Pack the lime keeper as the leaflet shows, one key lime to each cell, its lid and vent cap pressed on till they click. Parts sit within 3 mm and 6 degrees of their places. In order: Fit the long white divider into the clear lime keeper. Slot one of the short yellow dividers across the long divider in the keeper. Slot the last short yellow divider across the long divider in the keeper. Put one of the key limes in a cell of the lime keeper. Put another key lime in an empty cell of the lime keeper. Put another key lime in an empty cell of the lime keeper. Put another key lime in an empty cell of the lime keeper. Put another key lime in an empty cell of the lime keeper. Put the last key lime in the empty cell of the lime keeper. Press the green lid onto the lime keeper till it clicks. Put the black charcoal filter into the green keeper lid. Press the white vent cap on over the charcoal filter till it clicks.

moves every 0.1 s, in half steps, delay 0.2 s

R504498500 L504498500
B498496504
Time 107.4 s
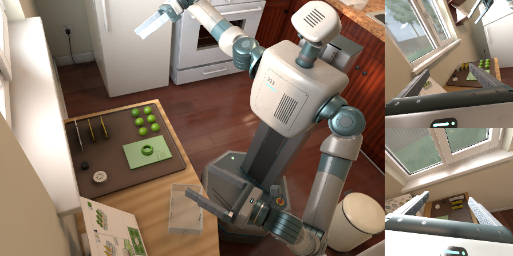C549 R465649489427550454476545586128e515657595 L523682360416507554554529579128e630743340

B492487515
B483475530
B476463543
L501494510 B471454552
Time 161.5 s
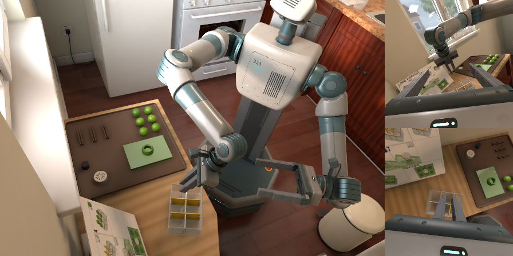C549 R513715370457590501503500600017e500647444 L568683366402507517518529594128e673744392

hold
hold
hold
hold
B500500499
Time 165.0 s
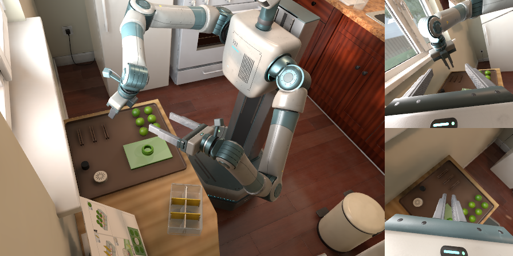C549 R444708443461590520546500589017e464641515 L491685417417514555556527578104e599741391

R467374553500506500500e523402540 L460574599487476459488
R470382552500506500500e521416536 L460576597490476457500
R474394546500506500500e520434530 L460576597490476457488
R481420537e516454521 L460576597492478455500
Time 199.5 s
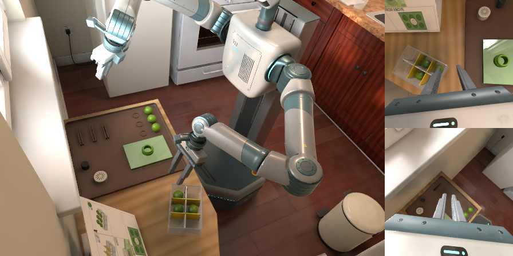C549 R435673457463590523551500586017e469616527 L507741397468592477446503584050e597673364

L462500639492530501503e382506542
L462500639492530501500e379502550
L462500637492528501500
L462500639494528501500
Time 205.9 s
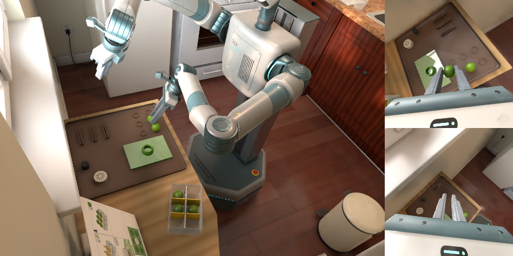C549 R434673457463590522551500586017e469616527 L481735461454587484493514599036e541671395

L542482355506470497500
L542484355506470497500
L544486355506470497500
L542488355506470497500
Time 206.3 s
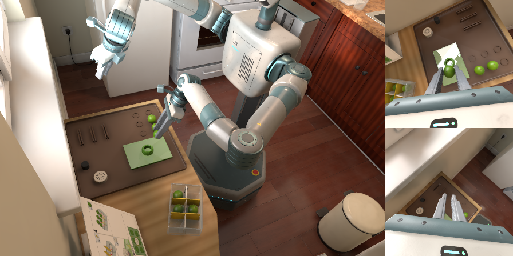C549 R434673457463590522551500586017e469616527 L487732437459589481477511597036e557668380

Re501508494 L542492357506470497500e608496451
L542496357506470497500e604496459
L542498357506470497500e603500465
L542502357506470499500e601504468
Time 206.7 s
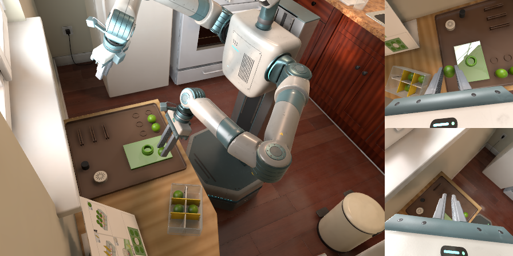C549 R435674457463590522551500586017e469616527 L494731414464591478462507592036e576668370

L542506357506470499500e592510476
L542508357506470499500e588504481
L542512357506470499500
L542518361506472499500
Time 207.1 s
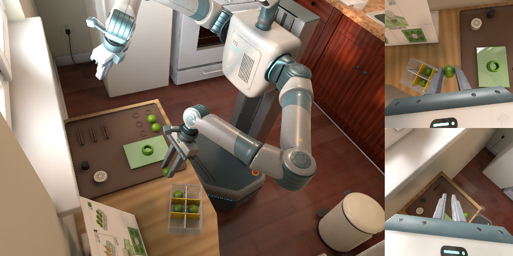C549 R435673457463590522551500586017e469616527 L500731391469592476447504585036e592668365

L539522365506472499500
L537528371504474500500
L533532390504476500500
L527536412502482500500
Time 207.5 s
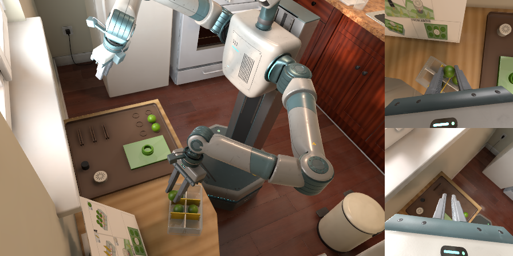C549 R435673457463590522551500586017e469616527 L506734371474593476436502577036e605669362

L519538445502488500500
L511536469
L505528488500496500500
L502520496
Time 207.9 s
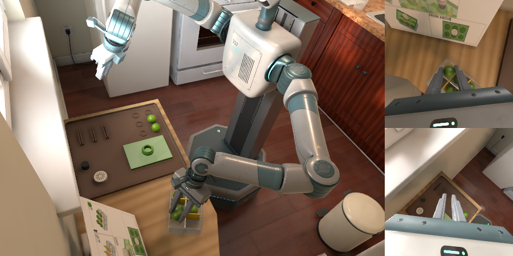C549 R435673457463590523551500586017e469616527 L511741355476594475428500569036e611672362

hold
L500504502
hold
hold
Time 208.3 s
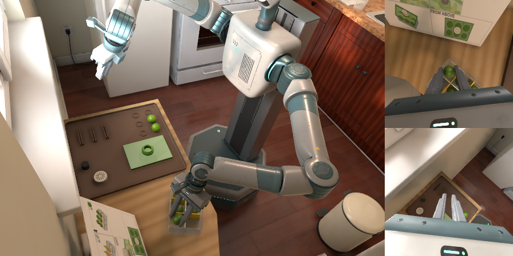C549 R435673457463590523551500586017e469616527 L511744353477594475427500568036e611674362

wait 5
L500496504
L499496506
hold
hold
hold
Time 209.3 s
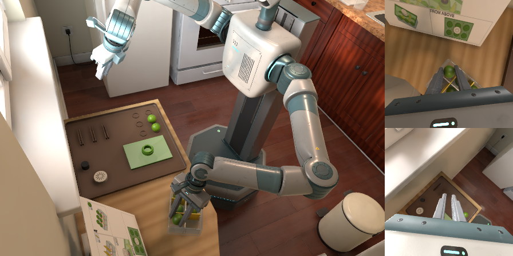C549 R435673457463590523551500586017e469616527 L511745354477594475427500568036e611675362

hold
L500496502500500500514
hold
hold
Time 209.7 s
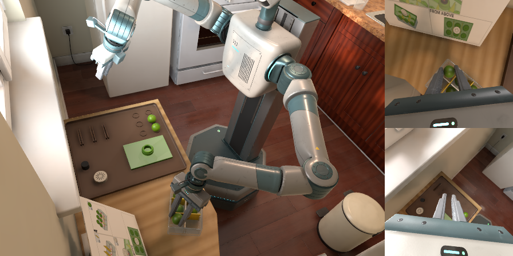C549 R435673457463590523551500586017e469616527 L511745354477594475427500568038e611675362

hold
L501494506
L499488510498502500500
L496482526498506502500e496490500
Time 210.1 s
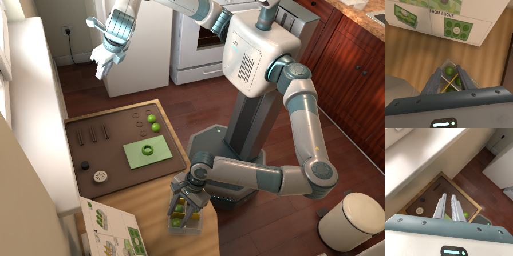C549 R435673457463590523551500586017e469616527 L511744354477594475427500568050e611674362

L490476549498512502500
L483474581498518502500
L477476610496526504500
L473482632496530504500
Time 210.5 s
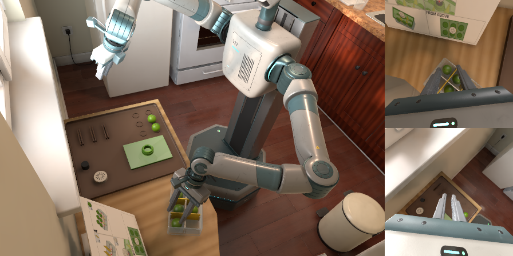C549 R435673457463590523551500586017e469616527 L510742358475594475430500571050e611673362

L470488646496534504500e449500506
L467492650496534504500e441502507
L469494652496536504500e433502510
L469494654496536506503e427506514
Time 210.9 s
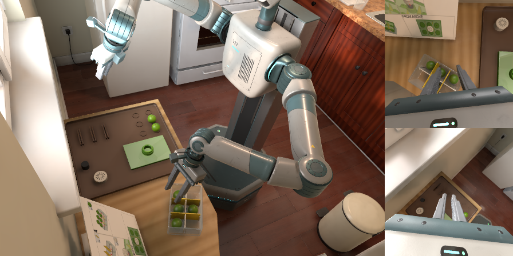C549 R435673457463590523551500586017e469616527 L505740378470593477442501581050e606673362

L469496654498536506500e418508519
L469498654498536506500e412506523
L467500654498536506500
L467502654498536506503
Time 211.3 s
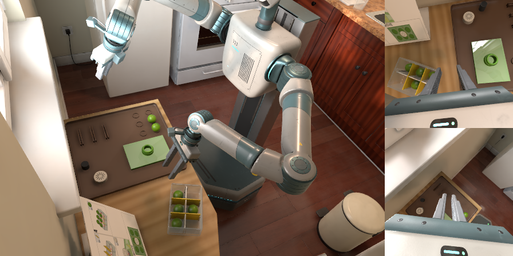C549 R435673457463590523551500586017e469616527 L501739399464591481457502590050e595673364

L467502656498536506500
L469502656498536506500e394516545
L469504656498536506500e393512549
L469506656498536506500e393512555
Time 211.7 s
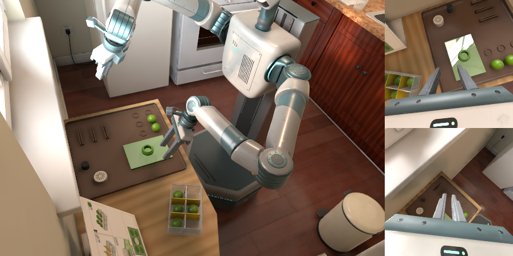C549 R435673457463590523551500586017e469616527 L495740426457590488478503597054e580675369

L469506656499536506500e397516560
L467508656499536508500e398518566
L469508654499536508500
L469510648499534508500
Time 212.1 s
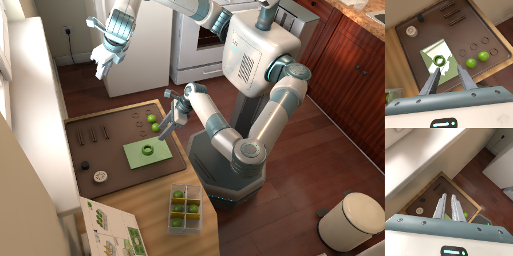C549 R434673457463590523552500586017e469616527 L490741451453588495497504600054e562677378

L472510636499532506500
L478510613500526504500
L485508583502520504500e456512546
L491504553502514502500e476508526
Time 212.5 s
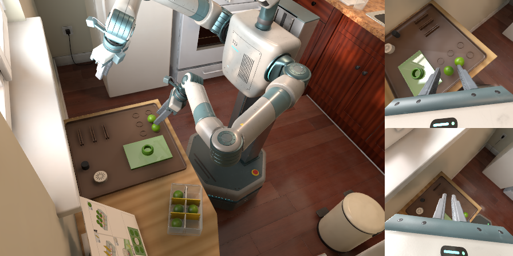C549 R434673457463590523551500586017e469616527 L485743474450586504515505599054e546680390

L496500528502508502500e489500513
Le498502504
hold
hold
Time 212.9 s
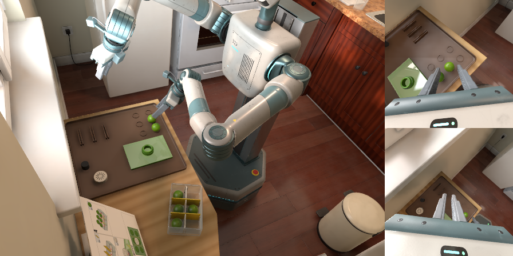C549 R434673457463590522551500586017e469616527 L483744482449586508523504597054e540682396

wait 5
L502500500
hold
hold
L500504500
L498510502
L492520501
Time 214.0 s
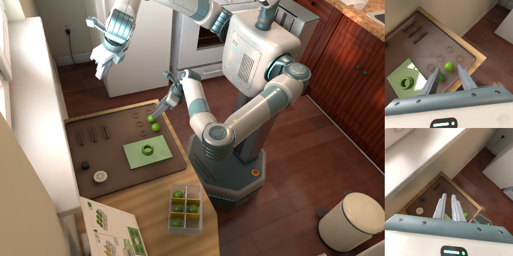C549 R434673457463590522551500586017e469616527 L483744482449586508523504597054e541682396

L486528503
L482536504
L477538506
L478538504
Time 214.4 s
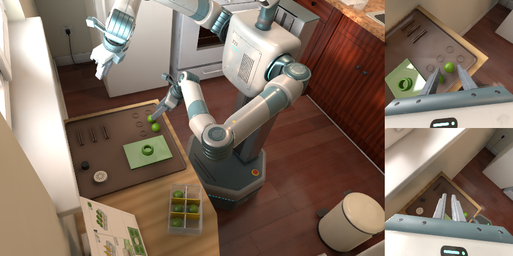C549 R434673457463590522551500586017e469616527 L481747482449586508523504597054e540684396

L482534504
L486526503
L492518503
hold
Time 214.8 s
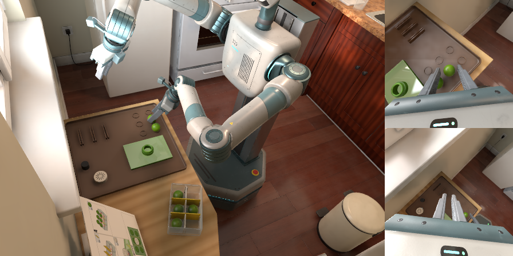C549 R434673457463590522551500586017e469616527 L478753483449586508523504597054e540688398

hold
hold
L500498502500500500481
hold
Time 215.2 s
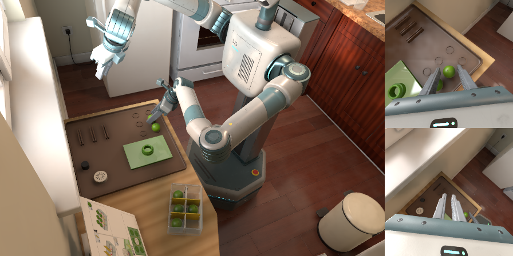C549 R434673457463590522551500586017e469616527 L477755483449586508523504597054e540690399

hold
L502498500
hold
L502498500500500500497
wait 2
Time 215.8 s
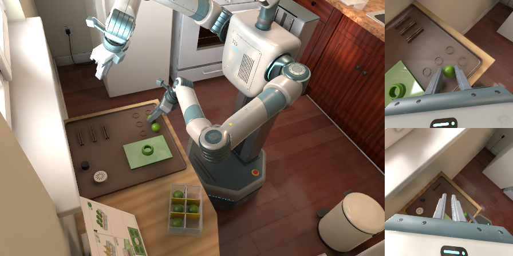C549 R434673457463590522551500586017e469616527 L476755483449586508523504597037e540690399

L502488500
L502476498e498480496
L507458491500498500500e503466486
L514446477500494498500e510460479
L526438452500490496500e525450464
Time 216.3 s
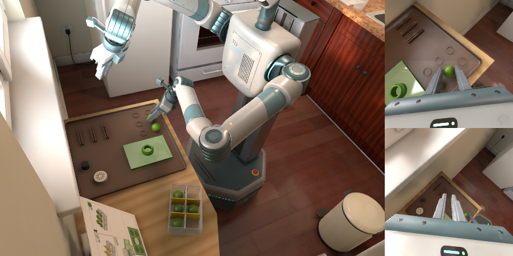C549 R434674457463590522551500586017e469616527 L476753483449586508523504597037e540689398

L538440427501484494500
L550446402501480494500
L558456384499476492500
L563464373499474490500e591462421
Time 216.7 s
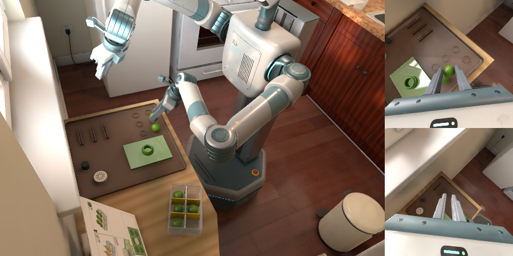C549 R434673458463590522551500586017e469616527 L480744475450587506517503598037e543682394

L565472369499472490500e597464426
L567476369501472490500e609468425
L567478369501472490500e614476429
L567482369501472490500e616478437
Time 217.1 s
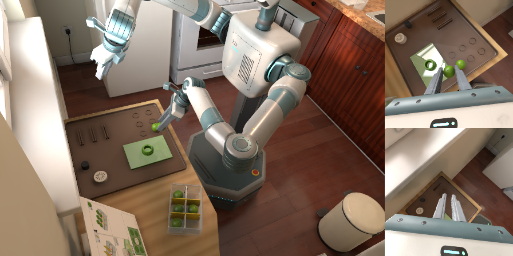C549 R434674457463590522551500586017e469616527 L490739455454589499503503600037e556676382

L567484369501472488500e619482442
L567488369503472488500e623482448
L567490367503472488500e626486454
L567494367503472490500e628490461
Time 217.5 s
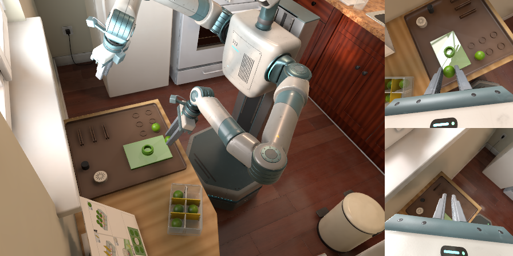C549 R435673457463590522551500586017e469616527 L500736434460591494488502599037e574672371

L567494369503472490500e621492470
L567500369503472490500e618494476
L565504371503472490500e614496481
L565508373503474490500
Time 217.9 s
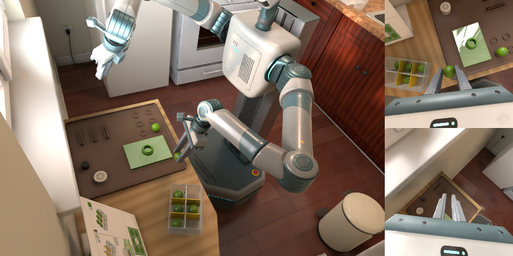C549 R435673457463590522551500586017e469616527 L511736413466594490473501596037e595670364

L562512379503474492500
L555520394503478492500
L543526415502482494500
L529530444502488496500
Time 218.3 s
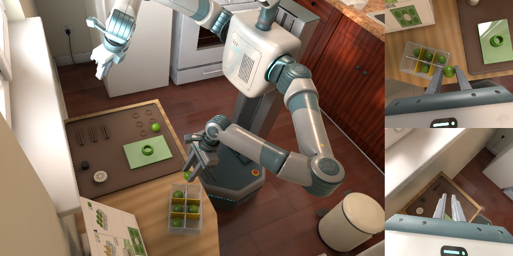C549 R435673457463590523551500586017e469616527 L521737392472595488460500591037e613670362

L517532469500492498500
L509526487
L504518496
L502510500
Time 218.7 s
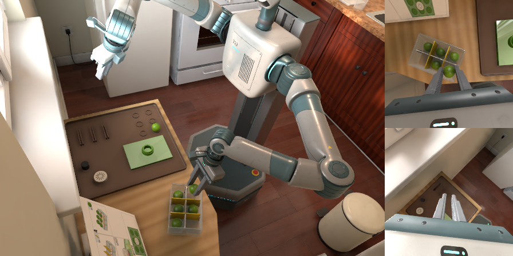C549 R435673457463590523551500586017e469616527 L525742383475596487453500588037e621672362

hold
hold
hold
hold
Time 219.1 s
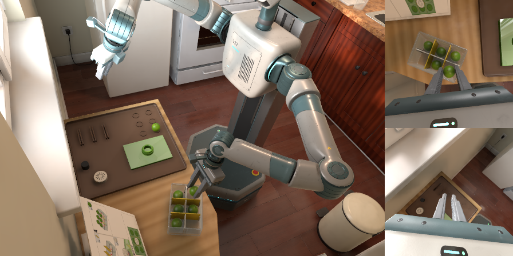C549 R435673457463590523551500586017e469616527 L526744382475596487453500588037e622673362

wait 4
L500496504
hold
hold
L500498504500500500513
hold
L500498502
hold
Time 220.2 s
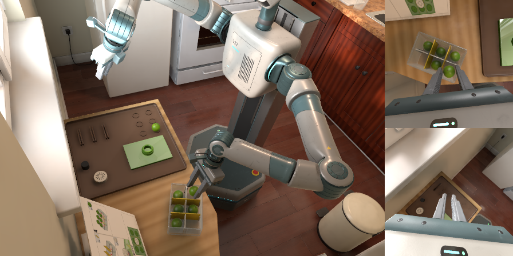C549 R435673457463590523551500586017e469616527 L526744382475596487453500588050e622673362

L500494504
L497490510
L490484527500502502500
L480482548502504504500e470494499
